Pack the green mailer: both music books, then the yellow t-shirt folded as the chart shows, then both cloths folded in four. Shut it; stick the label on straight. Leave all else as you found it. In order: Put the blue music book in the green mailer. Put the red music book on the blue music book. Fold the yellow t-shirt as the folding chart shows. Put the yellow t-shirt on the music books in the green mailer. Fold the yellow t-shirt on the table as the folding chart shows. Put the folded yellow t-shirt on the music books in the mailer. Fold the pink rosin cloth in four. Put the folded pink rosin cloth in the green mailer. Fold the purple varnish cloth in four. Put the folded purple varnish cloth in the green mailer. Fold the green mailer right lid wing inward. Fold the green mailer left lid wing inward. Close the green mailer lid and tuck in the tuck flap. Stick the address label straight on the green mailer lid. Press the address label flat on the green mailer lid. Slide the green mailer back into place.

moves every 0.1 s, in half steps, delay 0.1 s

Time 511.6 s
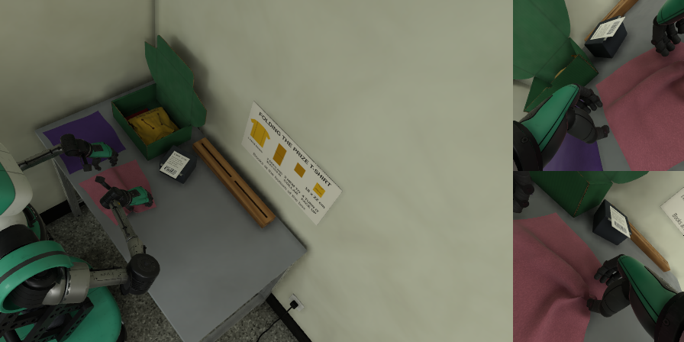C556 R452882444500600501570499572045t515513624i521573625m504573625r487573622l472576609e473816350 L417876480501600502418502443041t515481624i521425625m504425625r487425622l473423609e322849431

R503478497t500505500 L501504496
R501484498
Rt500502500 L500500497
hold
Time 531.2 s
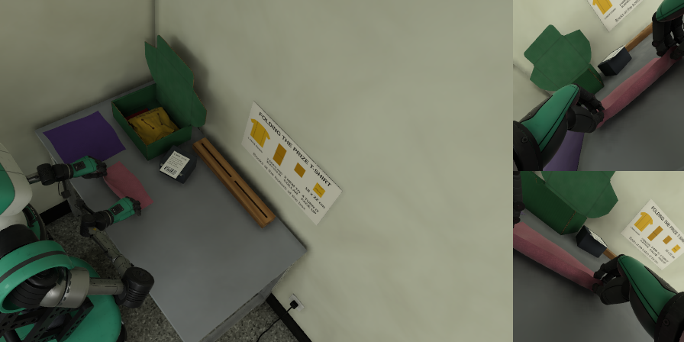C556 R448883437534587535562451561000t517546621i524557625m503553624r487550622l472552609e468825343 L413882471540587529428549451000t516452621i521440626m504444624r488448622l473446609e302843404

R497504497501500498500 L494506498
hold
L500500500
hold
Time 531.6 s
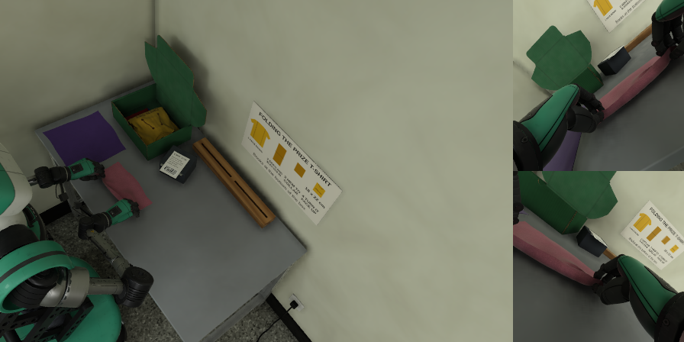C556 R447884436535587536562450561000t517546621i524557625m503553624r487550622l472552609e468826343 L412883471541587529429550451000t516452621i521440626m504444624r488448622l473446609e301843404

Ri496482493 Lt503478488
R502498501t501516492i496486495m501496498r500502500l500502500 L502498501t502485493i499517494m500505499r500499500l500498500
R503498503499500502500t499501499i497494498m501501500r500506500l499506500 L503496503t500501500i500508497m499500500r500495500l499495500
R505496504t498488503i498503500m500508501r500511500l500508500 L503496503500500503500t499514503i500500499m500496501r500492500l499492500
R505494504499500502500t499489503i498500500m500505501r500507500 L505496504i500501499m500497501r500495500l500495500
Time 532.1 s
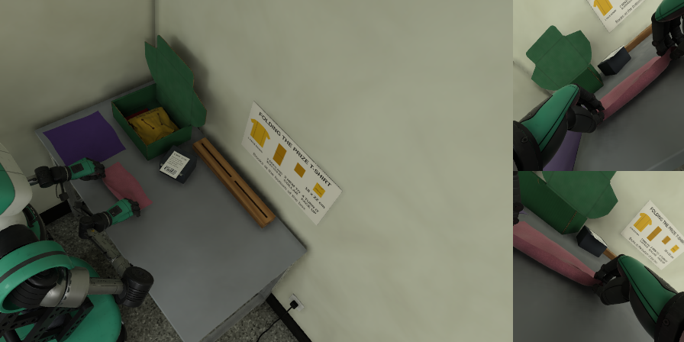C556 R447884437534587535562451561000t516543622i522558625m504555625r487556621l472557609e469825343 L412882471540587529428549451000t516455622i521441626m504443624r488443622l472441609e302843404

R503494503497500503500t499483503i498507500m500510501r500509500l501509500 L505494504497500503500t499519503i500495500m500492501r500492500l500493500
R503494503496500505500t500494501i499502500m500503500r500502500l500504500 L503496503496500505500t499508501i500497500m500497500r500497500l500497500
R503494503495500506500t500494500i500506500m500506500r500506500l500507500 L502494501495500506500t500506500i500494500m500495500r500494500l500494500
R502496501491500508500t500500499i500501500m500501500r500501500l500502500 L502496501494500510500t500501500i500498500m500499500r500498500l500497500
